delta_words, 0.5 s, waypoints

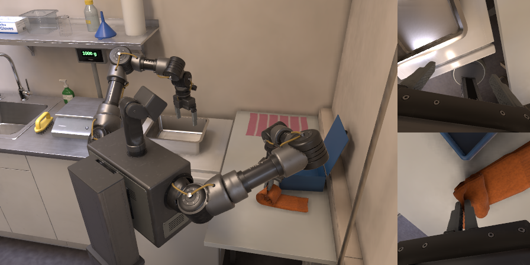R 252 992 1112, -9 99 7, 79 11 -60, 6. L -92 842 1437, 5 100 -5, 67 -7 -74, 110. Base. Camera 1055, -2 54 84, 100 4 0

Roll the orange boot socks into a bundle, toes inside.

R right 56 up 10 near 26 tipaway 7 ccw 15 tipleft 13 close 6 L right 0 tipaway 0 open 1 B500500500
